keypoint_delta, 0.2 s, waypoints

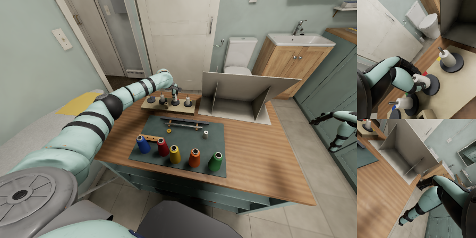R 424 324 206, 0 100 0, 21 0 98, 81, tips 13 -10 103, 18 89 104, 3 90 105. L -46 474 621, 0 100 0, -27 0 -96, 19, tips 13 -23 104, 18 -54 105, 3 -55 104. Base. Camera 557, -4 74 67, 100 5 0

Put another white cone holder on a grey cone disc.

R500500500t500500500 L500515500503500514495500486t501491498i499507498m500502500 B500500500
